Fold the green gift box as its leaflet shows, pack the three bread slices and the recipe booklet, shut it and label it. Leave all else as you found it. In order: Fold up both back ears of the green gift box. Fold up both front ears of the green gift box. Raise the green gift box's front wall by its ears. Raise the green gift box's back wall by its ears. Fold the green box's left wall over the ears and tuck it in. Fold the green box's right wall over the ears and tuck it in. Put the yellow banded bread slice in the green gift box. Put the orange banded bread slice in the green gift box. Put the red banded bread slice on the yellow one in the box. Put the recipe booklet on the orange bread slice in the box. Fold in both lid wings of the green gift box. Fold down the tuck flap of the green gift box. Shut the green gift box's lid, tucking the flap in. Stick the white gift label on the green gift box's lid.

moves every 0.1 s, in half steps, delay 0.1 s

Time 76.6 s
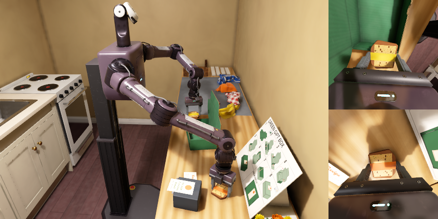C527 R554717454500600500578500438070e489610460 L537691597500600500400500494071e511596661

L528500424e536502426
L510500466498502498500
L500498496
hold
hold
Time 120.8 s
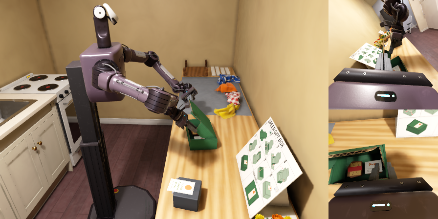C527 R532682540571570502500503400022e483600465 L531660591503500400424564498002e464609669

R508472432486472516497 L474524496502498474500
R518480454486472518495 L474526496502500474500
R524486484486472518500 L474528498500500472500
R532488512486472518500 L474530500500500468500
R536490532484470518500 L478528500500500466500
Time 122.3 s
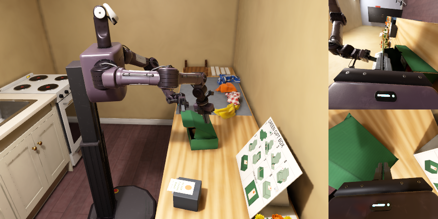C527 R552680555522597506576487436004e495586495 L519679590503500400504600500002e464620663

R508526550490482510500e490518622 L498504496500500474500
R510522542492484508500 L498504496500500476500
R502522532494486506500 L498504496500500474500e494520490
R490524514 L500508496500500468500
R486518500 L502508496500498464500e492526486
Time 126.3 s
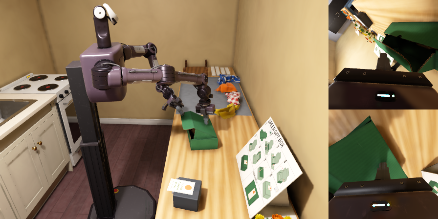C527 R554691570511599500588491453000e492594527 L517677578539530413566557549000e462595675

R502500490500504500500 L520544492504500474500e502564480
L522532496502498468500e496562482
R494500494 L524522498500498464500e494560480
R492502496 L524514498500500462500e492556480
L524508498502498462500e494550478
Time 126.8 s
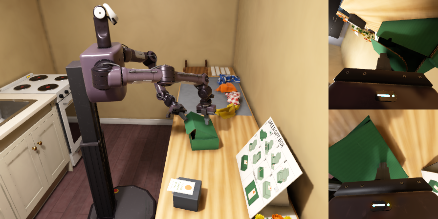C527 R555691570511599500587491451000e492594527 L523687576546521414578538550000e461611671

R490502498 L524504500502498464500e498544476
R488504498 L520502498500498474500
R488506496 L516504498500498484500
R486510496 L508510496500500490500
R484512496 L500516496500500492500
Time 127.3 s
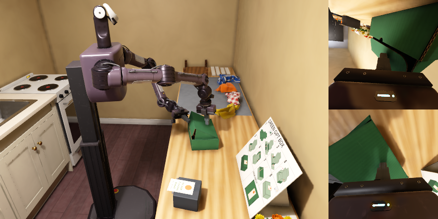C527 R555691569511599500587490451000e492594527 L528690577550509414585516551000e460621666

R484512496 L494520496500498494500
R484514498 L492520496
R486510498 L494510498
L498500498
hold
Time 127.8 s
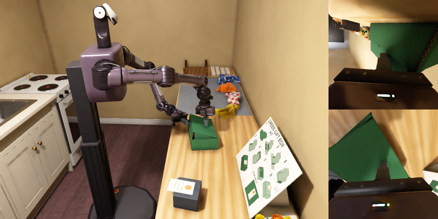C527 R554693569511599499587490451000e492595526 L526695576551507414585512551000e459626663

hold
L480482504500498500500
L458466514500494500500
R492508494500496502500 L444466528
R494512492500494500500 L440472538
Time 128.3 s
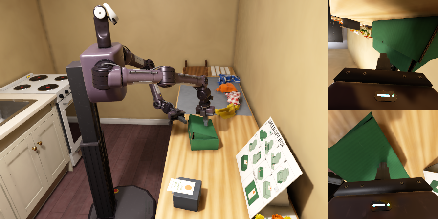C527 R554693569511599500587491451000e492595526 L521691579553507416584512554000e457623667

R494514492500496500500 L440476540e458476542
R494516492 L446478536
R496516492 L466486520
R496514492
R496512492
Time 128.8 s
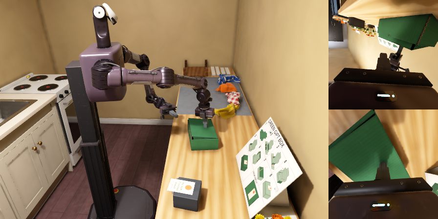C527 R553696569510599500588491454000e491597527 L508686588553507416583512554000e448615678

R496512492
R496510494
R496508494
R496508494
hold
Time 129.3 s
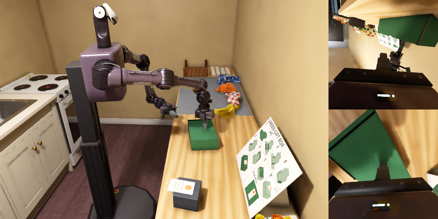C527 R553699569510599500588491454000e491599527 L508686588553507415584512553000e448615678

R496508494
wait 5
L500500498
hold
hold
hold
R492486478500498494500 L506496502496492506500
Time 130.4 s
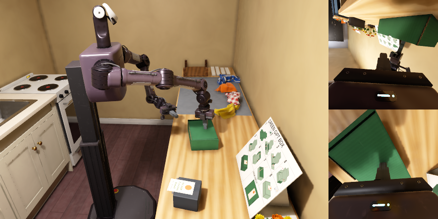C527 R553699569510599500588491454000e491599528 L508686588553507415584512553000e448616678

R488460464500494490500e528468404 L514494506492484514500
R488446454502492484510e522468388 L518492504490482518500
R480458440502486478507e510480378 L518490504490480518500
R476474426502484474509e498486376 L518490508490478520500
R472482420502482472500 L520492510488478522500
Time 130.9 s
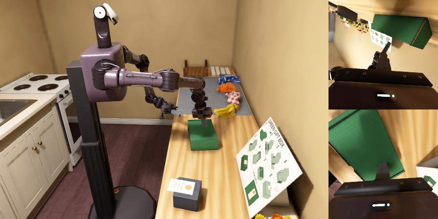C527 R550690557524597502590478461000e495592503 L513685590564509424572528564000e446616678

R472482416502480470511 L522492510488476524500
R470484414500480468500 L524492512488476524500
R468484414500480468503e454480388 L522492510488476524500
R468484414502480468500e442480390 L522492510488474524500
R468482414502480468503e422496386 L522492510488474524500
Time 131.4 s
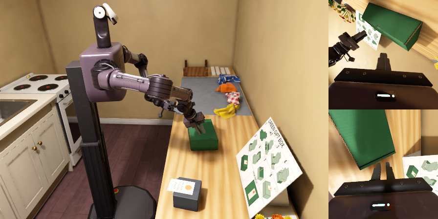C527 R542685534551586509585452477014e486587469 L520683593577517439547551573000e444615680

R468480416502480470500e398520382 L522492510488476522500
R468482414502480470504e376534392 L522494510486476522500
R470482412502480468500e364532406 L520494510486474524500
R470478414502480466503e370522432 L520492512488474524500
R470478414502480466500e382508452 L520494512488476524500
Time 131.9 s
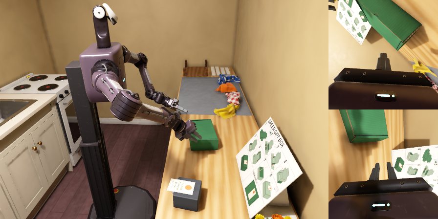C527 R533680511571567522570430491024e456591439 L526681596585529455515567573000e443614681

R470478416500480466503e398496468 L520494512488476524500
R468480416500480466500 L520496514488476524500
R468480416500480466503 L520494514486476524500
R468478416502478466500 L520494512486476524500
R468480420502480468500 L518494512488474524500
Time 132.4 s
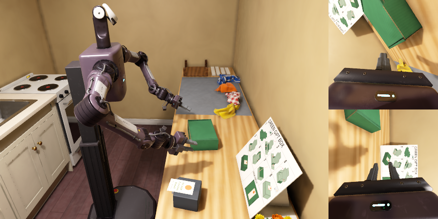C527 R525674487583543536546411501030e428590430 L532680599585544471482575563000e445612681

R476486448500488480500 L518494510488474524500
L518496510486476524500
R500498502500498498500 L518496514486476524500
L516494514488476526500
L514494512488476526500
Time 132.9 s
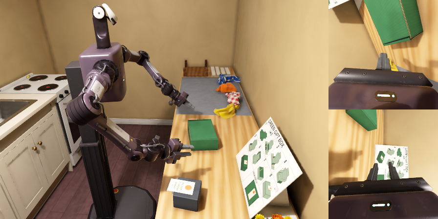C527 R521672478584532543534406504030e422588430 L538678602578560484452574546000e448610680

L514494512486476524500
L514494510486474524500
L514494510488474526500e538504474
L514496512488476526500e540502472
L514496512488476524500
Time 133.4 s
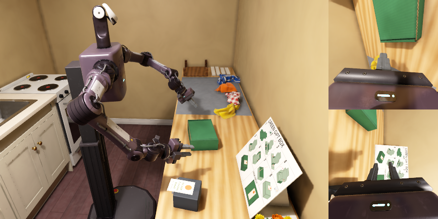C527 R521672478584532543534406504030e423588430 L543676605565576493427565523000e455611676

L512496510488474524500
L512492510486474526500
L512494510486476526500
L514492510488476524500
L514492508488474524500
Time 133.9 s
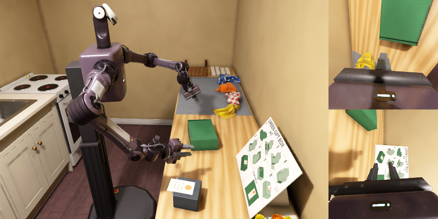C527 R521672478584532543534406504030e422588430 L547675607547588495412547497000e464612668

L512492508488474524500
L512492508488476524500e538476466
L514492508486476524500e540460468
L514492508486476524500e538456468
L512492508488476522500e536456466
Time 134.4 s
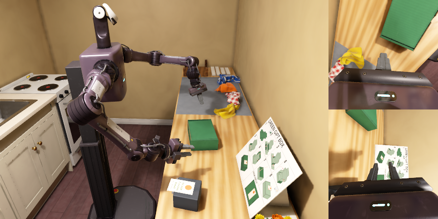C527 R521672478584532543534406504030e422588430 L552674608526596493407523470000e474606659

L506492506494486514500
L500494504498496504500
hold
hold
L498500502500500500500
